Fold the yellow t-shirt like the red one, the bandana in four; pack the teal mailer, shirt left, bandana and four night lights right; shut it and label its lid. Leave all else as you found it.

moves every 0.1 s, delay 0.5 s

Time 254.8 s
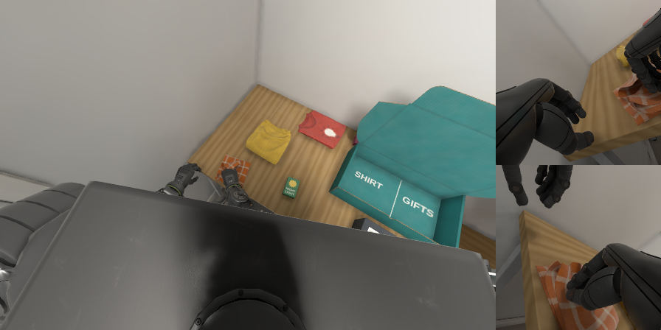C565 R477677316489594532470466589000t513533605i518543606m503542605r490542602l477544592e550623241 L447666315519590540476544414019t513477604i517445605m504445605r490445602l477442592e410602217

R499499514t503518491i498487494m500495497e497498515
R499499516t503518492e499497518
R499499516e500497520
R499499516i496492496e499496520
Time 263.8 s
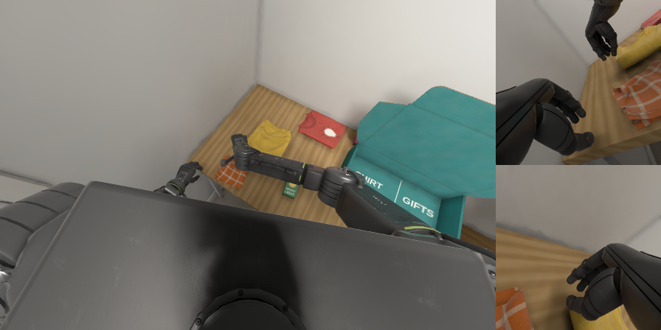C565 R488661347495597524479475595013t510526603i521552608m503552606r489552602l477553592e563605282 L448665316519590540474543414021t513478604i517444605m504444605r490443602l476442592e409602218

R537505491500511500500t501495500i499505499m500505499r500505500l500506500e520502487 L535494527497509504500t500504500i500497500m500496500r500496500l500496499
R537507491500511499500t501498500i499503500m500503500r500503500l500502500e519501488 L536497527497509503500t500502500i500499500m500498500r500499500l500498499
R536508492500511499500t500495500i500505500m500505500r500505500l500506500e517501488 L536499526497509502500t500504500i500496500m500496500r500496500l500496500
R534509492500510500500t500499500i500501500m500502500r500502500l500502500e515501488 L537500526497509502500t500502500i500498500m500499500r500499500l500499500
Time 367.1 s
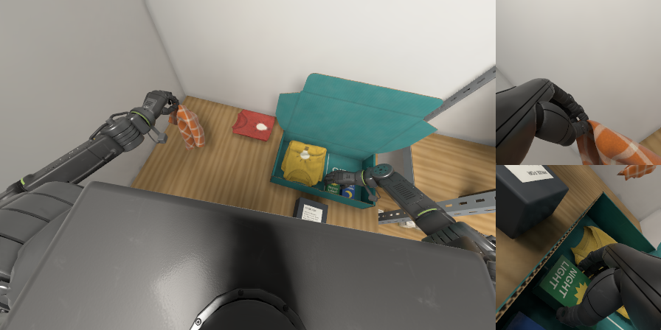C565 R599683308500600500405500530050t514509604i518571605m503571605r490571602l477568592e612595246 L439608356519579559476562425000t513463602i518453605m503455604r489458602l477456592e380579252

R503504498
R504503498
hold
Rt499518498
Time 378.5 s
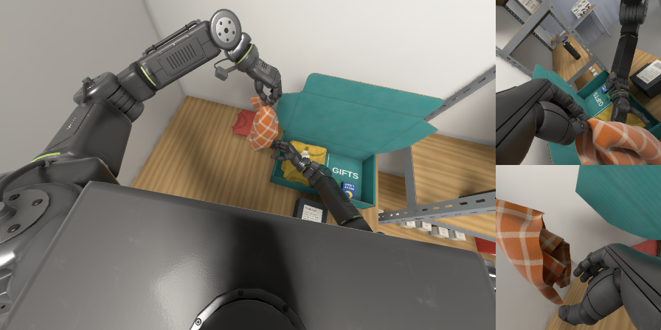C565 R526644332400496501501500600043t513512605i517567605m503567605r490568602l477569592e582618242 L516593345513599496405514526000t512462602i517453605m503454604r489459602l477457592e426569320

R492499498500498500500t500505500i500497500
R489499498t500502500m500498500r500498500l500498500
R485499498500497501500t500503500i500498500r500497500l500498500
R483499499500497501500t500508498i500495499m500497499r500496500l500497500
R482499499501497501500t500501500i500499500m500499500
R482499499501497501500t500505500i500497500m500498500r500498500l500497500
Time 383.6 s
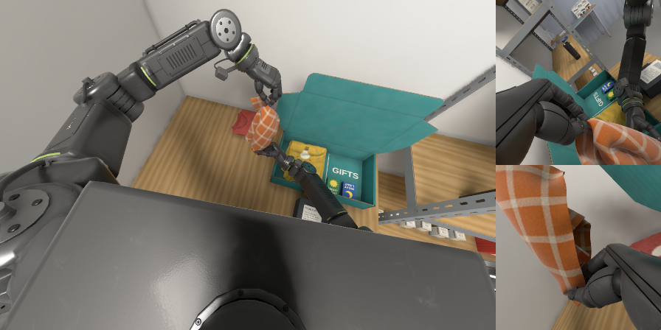C565 R510643332400495495495500600000t511535604i519541605m505541606r490538602l477540592e574619245 L516593345513599496405514526000t512462602i517453605m503454604r489459602l477457592e426569320

B462516507
B452520508
B446524509
B443524510
B446523510
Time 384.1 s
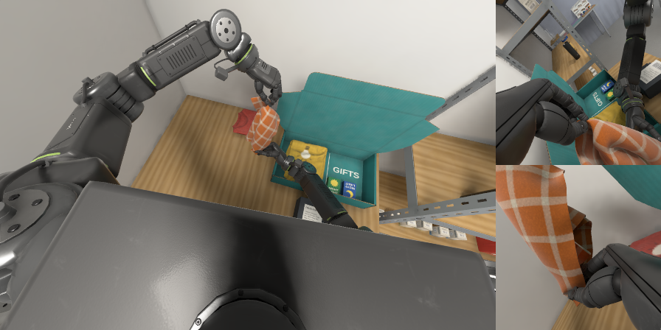C566 R510643331400495495495500600000t511535604i519541605m505541606r490538602l477540592e574619244 L515593344513599495405514526000t512462602i517453605m503454604r489459602l477457592e425569319

B453520508
B463516506
B476511504
B490505502
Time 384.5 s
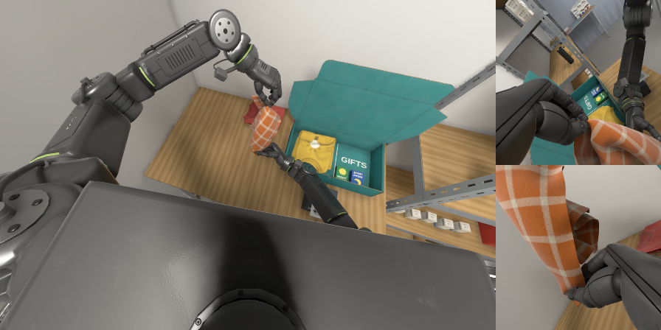C565 R510643331400495495495500600000t511535604i519541605m505541606r490538602l477540592e577620247 L516592344513599496405514527000t512462602i517453605m503454604r489459602l477457592e427569323

hold
hold
hold
hold
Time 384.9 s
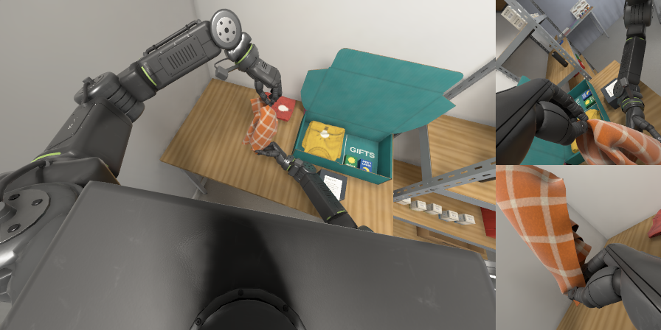C565 R511643333400495495495500600000t511535604i519541605m505541606r490538602l477540592e576620248 L516593346514599496405514527000t512462602i517453605m503454604r489459602l477457592e428569323

R498498495
hold
hold
hold
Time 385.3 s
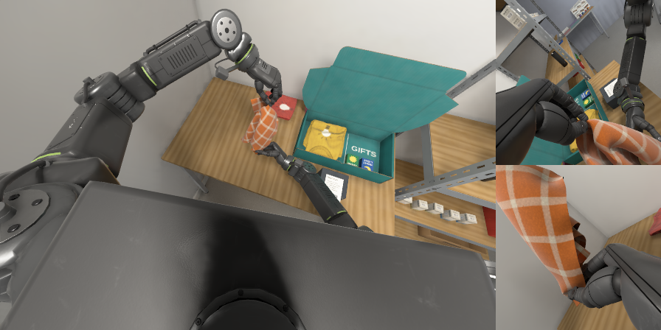C565 R510644332400495495495500600000t511535604i519541605m505541606r490538602l477540592e574619244 L516593345513599496405514526000t512462602i517453605m503454604r489459602l477457592e425569319

hold
hold
hold
hold
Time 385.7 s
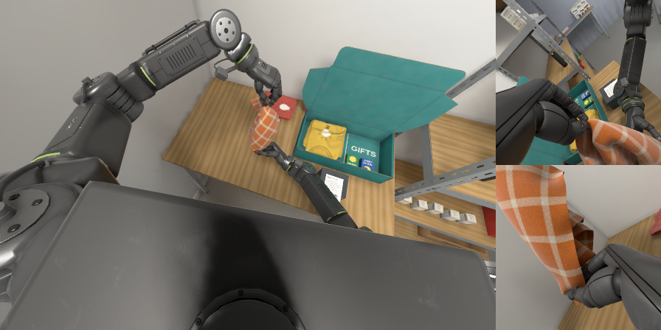C565 R511643332400495495495500600000t511535604i519541605m505541606r490538602l477540592e575620245 L516593345513599496405514526000t512462602i517453605m503454604r489459602l477457592e426569321

hold
hold
R502499500500499499500 L499500500499500500500
R503499500501498497500 L497500501499499500500
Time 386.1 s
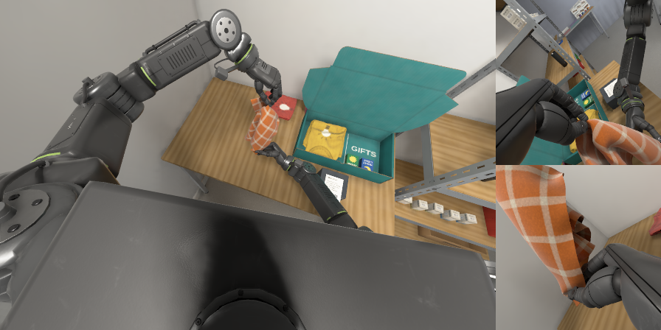C565 R510643332400495495495500600000t511535604i519541605m505541606r490538602l477540592e574619245 L516593345513599496405514526000t512462602i517453605m503454604r489459602l477457592e425569320

R505498500502497496500 L495501502498498499500
R506498500502496494500 L494502504497498499500
R508497501502495493500 L492502505496498499500
R510497502503494491500 L491503506495497499500
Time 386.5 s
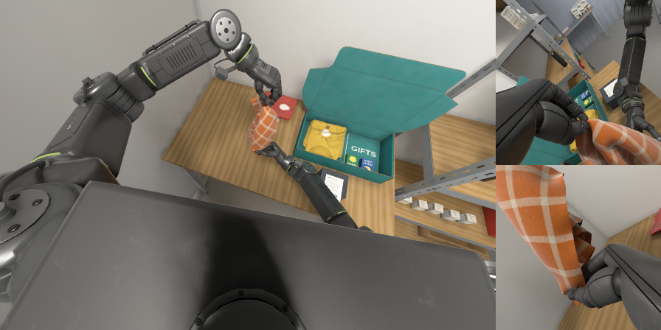C565 R510643332400495495495500600000t511535604i519541605m505541606r490538602l477540592e574619245 L516593345513599496405514526000t512462602i517453605m503454604r489459602l477457592e426569320

R512496503503493490500 L489504507494496498500
R513495502504492488500 L488505509494496498500
R514492503504491487500 L486505510493495498500e493500497
R514491503505490485500 L485506511492495498500e492496498
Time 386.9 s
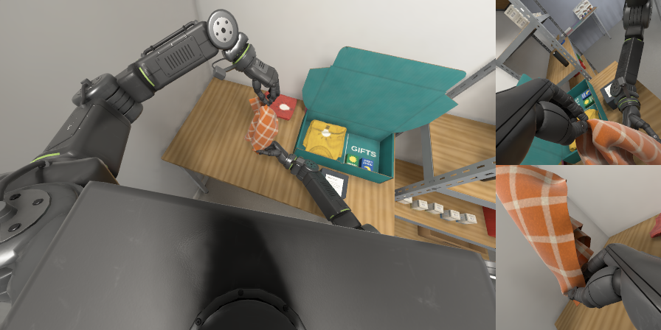C565 R512643332400500492492499600000t511536604i519541605m505541606r490538602l477540592e577619246 L514593346514599493404515524000t512462602i517453605m503454604r489459602l477457592e425569320

R515490504505489483500 L484508511491494497500e492497498
R514489504506488482500 L484508512491494497500
R514487505506488482500 L484509511491494497500
R512486505506488482500 L484509511491494497500
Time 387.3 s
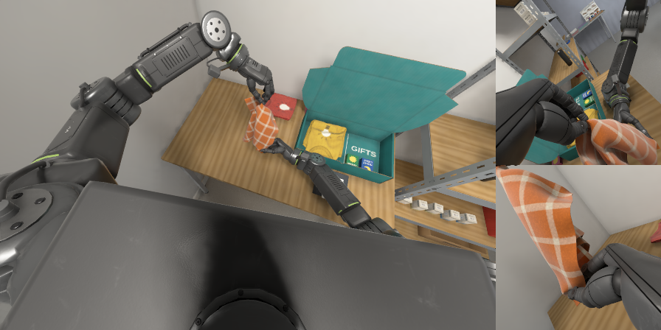C565 R516642333402512484483497599000t511536604i519541605m505542606r490538602l477540592e583616250 L511595349517598487404519519000t512462602i517453605m503454604r489459602l477457592e423571318

R511486505505488482500 L485510510490494497500
R509485505505488482500 L486510509490494497500
R507485505505488482500 L487510508490494498500
R506484506506490483500 L488511507491494498500
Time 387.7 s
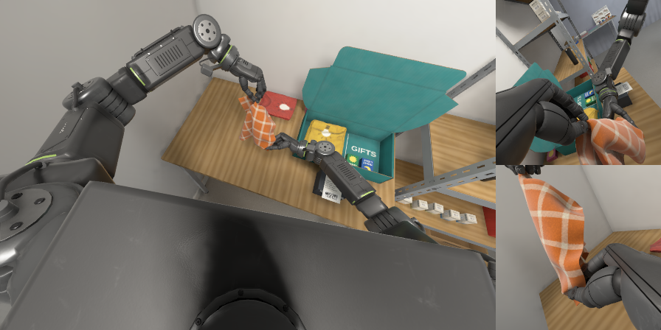C565 R521640334409532473470495595000t511536604i519541605m505542606r490538602l477540592e591609256 L506597353521595479403524511000t512462602i517453605m503455604r489459602l477457592e420570317

R504484506507492484500 L490511506491494498500
R502483506509497486500e511480512 L492511505491493497500
R502481505511501488500 L493512504490493497500
R501478505513504490500 L494512503490493497500
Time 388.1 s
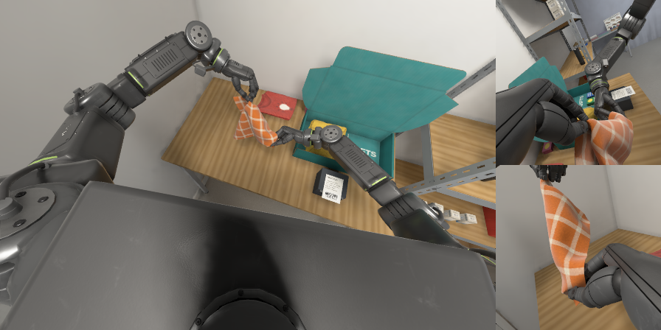C565 R525636336422551464457497590000t511536604i519541605m505542606r490538602l477540592e597602263 L501601356526592469404528501000t512462602i517453605m503455604r489459602l477457592e419572316

R501476504513505491500 L495512502490494497500
R501475504513505491500 L497512501491494497500
R501474504512505491500 L497513500491494497500
R500473504512505491500 L497514500490494497500
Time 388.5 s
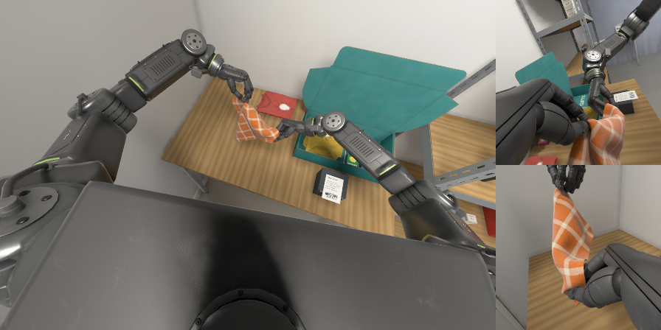C565 R527631338436567464450498586000t511536604i519541605m505542606r490538602l477540592e601595268 L498605358531587462405530491000t512462602i517453605m503455604r489459602l477457592e419575315

R499473503513505491500 L497514500490493497500
R499474502513505491500 L498515500490493497500
R499474500513506492500 L498515499490493497500
R499475499512507494500 L498516499490494497500
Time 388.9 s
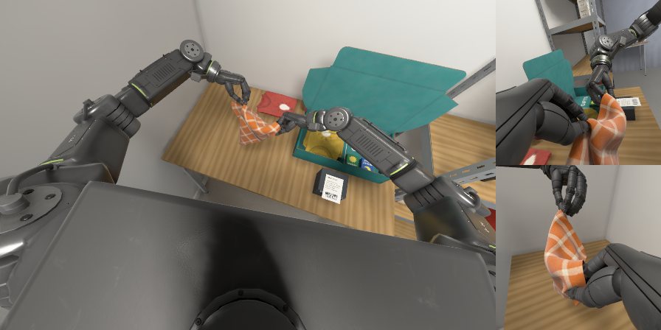C565 R527624341442579478454490588000t511536604i519541605m505542606r490538602l477540592e606590269 L496609359537581454407532480000t512462602i517453605m503455604r489459602l477457592e420578314

R499475498512509497500 L498516499490494497500
R500476498511511499500 L498516499490494497500
R500476498511511500500 L499517499490494497500
R499477498511511501500 L499516499491494497500
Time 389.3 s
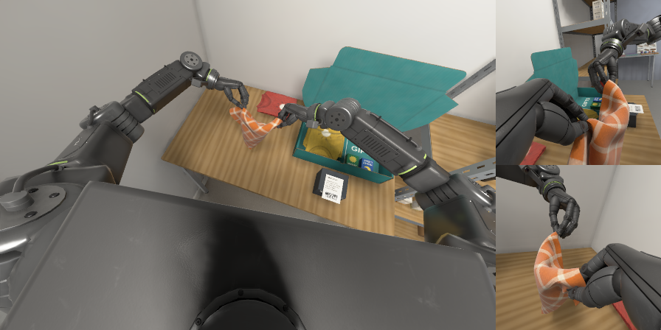C565 R528616343450587494458482589000t511536604i519541605m505542606r490538602l477540592e609586269 L496613360544573448410532469000t512462602i517453605m503455604r489459602l477457592e420581312

R499478498511510501500 L499516499491494498500
R499481498510509501500 L499514499492494498500
R499483498508508500500t505523489 L499513499493495498500
R499486498507507500500e496506499 L499511499494496498500
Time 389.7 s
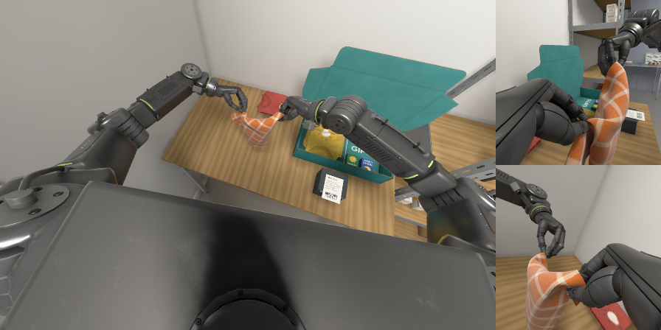C565 R528608343454588510466472590000t511536604i519541605m505542606r490538602l477540592e610586267 L495619360550565443414531460000t512462602i517453605m503455604r489459602l477457592e422585311

R499487498506506500500 L499509499495497499500
R499489498505505500500 L500507499496497499500e505501502
R499491498504504500500 L500506499497498499500
R500494498503503500500
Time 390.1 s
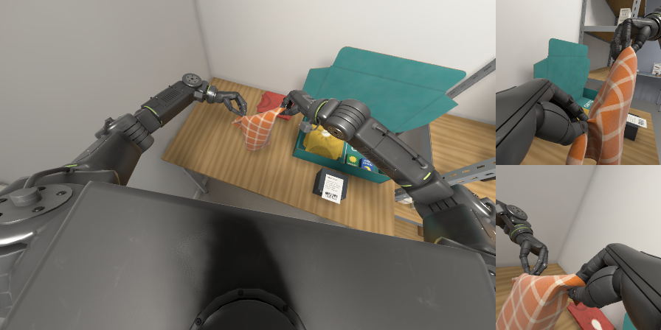C565 R527601344456586526477461589000t511537604i519541605m505542606r490538602l477540592e609589264 L495624360556557440418529451000t512462602i517453605m503455605r489459602l477457592e424588310

R500496498 L500502498499499500500
hold
L500500498
hold
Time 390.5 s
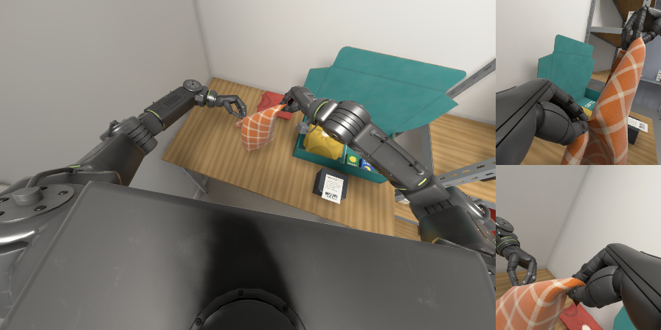C565 R527596344458584535483455588000t511537604i519541605m505542606r490538602l477540592e608591264 L495627360559553439420527446000t512462602i517453605m503455605r489459602l477457592e426590309

hold
hold
hold
hold
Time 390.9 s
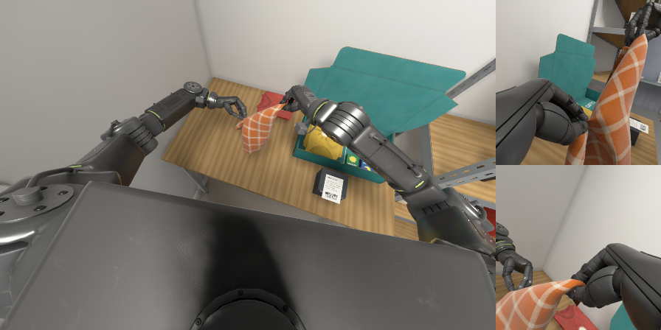C565 R527596344458583537485453587000t511537604i519541605m505542606r490538602l477540592e607592263 L495628360560552439421527445000t512462602i517453605m503455605r489459602l477457592e426590309

hold
hold
hold
hold
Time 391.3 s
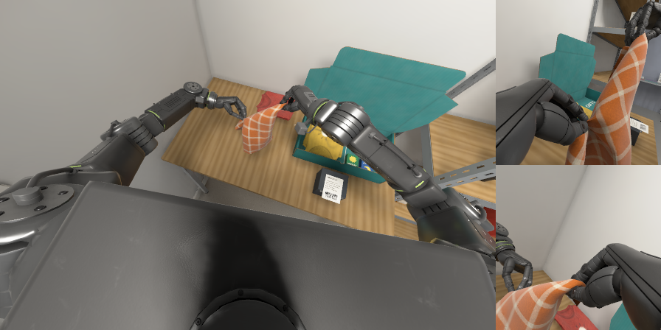C565 R527595344458583537485453587000t511537604i519541605m505542606r490538602l477540592e607592263 L495628360560552439421527445000t512462602i517453605m503455605r489459602l477457592e426590309

hold
hold
hold
hold
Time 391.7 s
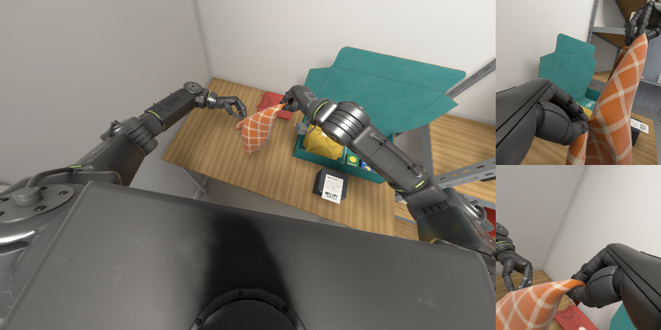C565 R527595344458583537485453587000t511537604i519541605m505542606r490538602l477540592e607592263 L495628360560552439421527445000t512462602i517453605m503455605r489459602l477457592e426590309

hold
hold
R500500499 L500501499
R500506499e499508501 L500506499e503507502
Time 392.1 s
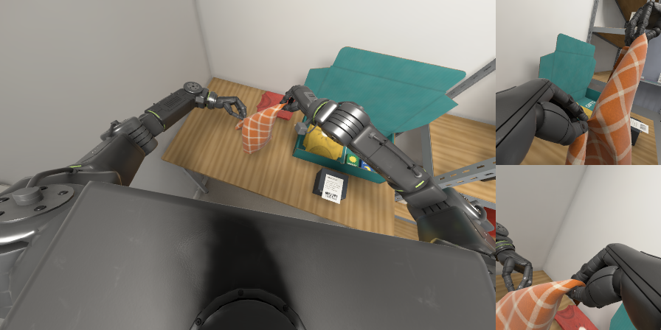C565 R527595344459583537485453587000t511537604i519541605m505542606r490538602l477540592e607592263 L495628360560552439421527445000t512462602i517453605m503455605r489459602l477457592e426590309

R500515499e499517501 L500515499e503516502
R500525498e499525500 L500524499e504524502
R500531499e499529498 L500531499e507528502
R500530499e500528499 L500530499e506527502
R500528499e500527500 L500528498500500500500e504527501
